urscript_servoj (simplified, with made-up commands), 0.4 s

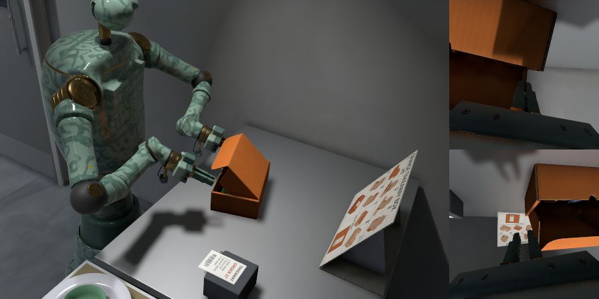R joints 48 54 -78 136 15 -90 99, 460 -181 154, 90 9 -43, -17 97 -16, 15. L joints 63 30 -100 115 13 -105 134, 508 86 119, 96 -2 -29, 2 100 -1, 2. Torso joints 385. Base. Camera 675 -1262 980, -13 83 -54, 98 20 6
right: servoj([0.8313, 0.9432, -1.3556, 2.3823, 0.2643, -1.5693, 1.7193])
right: rq_move(219)
left: servoj([1.0975, 0.5194, -1.7508, 1.9986, 0.2216, -1.8259, 2.3304])
left: rq_move(250)
set_torso([0.385])
set_base([0.000, 0.000, 0.0000])

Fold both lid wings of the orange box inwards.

right: servoj([1.1618, 1.1097, -1.3772, 2.3682, 0.7896, -1.2870, 1.0953])
left: servoj([1.0976, 0.5169, -1.7502, 1.9937, 0.2263, -1.8265, 2.3267])
left: rq_move(255)
set_base([0.000, 0.000, -0.0004])
